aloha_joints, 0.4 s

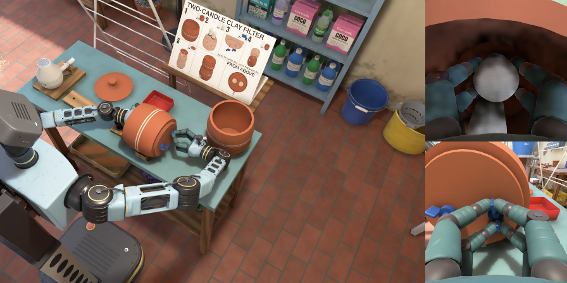R joints 73 47 -110 54 13 86 146, 522 -201 930, -1 100 0, 100 1 0, 0, tips 19 -12 129, 19 3 129, -19 11 130, -19 -4 129. L joints 34 22 -55 86 -59 27 -74, 520 -104 931, 29 -96 -5, 14 -1 99, 33, tips 19 24 130, 19 -25 130, -19 -25 130, -19 25 130. Torso joints 678. Base. Camera -137 -693 2194, 48 23 -85, 52 -85 6
[0.600, 0.383, -0.954, 1.500, -1.027, 0.470, -1.298, 0.30, 0.019, 0.024, 0.130, 0.019, -0.025, 0.130, -0.019, -0.025, 0.130, -0.019, 0.025, 0.130, 1.266, 0.824, -1.921, 0.941, 0.230, 1.494, 2.554, 0.00, 0.019, -0.012, 0.129, 0.019, 0.003, 0.129, -0.019, 0.011, 0.130, -0.019, -0.004, 0.129, 0.678, 0.000, 0.000, 0.000]

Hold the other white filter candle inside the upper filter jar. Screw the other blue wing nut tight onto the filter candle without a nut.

[0.602, 0.385, -0.955, 1.502, -1.029, 0.470, -1.296, 0.16, 0.018, 0.006, 0.125, 0.020, 0.006, 0.116, -0.018, 0.007, 0.116, -0.018, -0.007, 0.114, 1.293, 0.822, -1.971, 0.948, 0.257, 1.493, 2.886, 0.00, 0.019, 0.014, 0.113, 0.019, -0.032, 0.098, -0.019, -0.029, 0.098, -0.019, 0.032, 0.097, 0.678, 0.000, 0.000, 0.000]
